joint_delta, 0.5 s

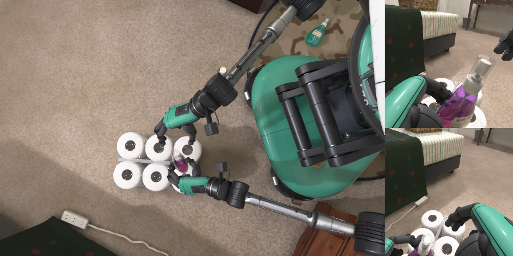R joints 18 18 -29 117 -9 -53 69, 531 -49 441, 18 48 -86, 94 -35 0, 64, tips 14 7 124, 23 86 126, 6 86 125, -10 41 61, -22 40 56. L joints 26 19 -35 84 9 -10 57, 544 16 328, 17 -68 -72, -98 -14 -11, 37, tips 15 -18 125, 24 -71 126, 7 -71 125, -10 -42 56, -22 -41 51. Torso joints 6. Camera 506 34 1191, -4 -14 -99, -96 28 0

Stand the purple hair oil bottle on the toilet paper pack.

R354687610577627618483505t501498500i501503500m500503500r500499504l501499504 L645648285379674708630484t502481496i499510498m500509497r499498499l500500500
